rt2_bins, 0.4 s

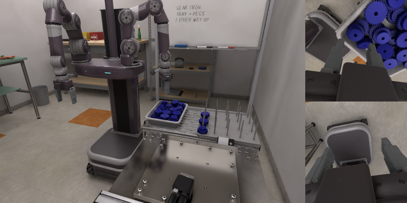R 332 -106 131, 0 0 -100, 0 -100 0, 94. L -2 390 126, 0 1 -100, 83 56 0, 45. Base. Camera 1087 691 524, -87 -31 -39, -33 94 -2

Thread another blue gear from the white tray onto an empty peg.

0 128 128 128 128 128 128 0 129 125 92 128 128 128 141 128 128 128
